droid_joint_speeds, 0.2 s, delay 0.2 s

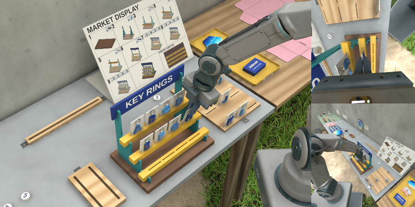R joints 90 7 57 132 -7 31 -69, 372 -218 961, 20 -9 -98, -63 75 -20, 3. Torso joints 479. Base. Camera 516 672 1895, -2 -70 -71, -100 3 0

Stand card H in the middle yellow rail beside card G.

[-0.14, 0.18, -0.11, -0.20, -0.16, 0.32, 0.13, 1.00, 0.000, 0.000, 0.000, 0.00]
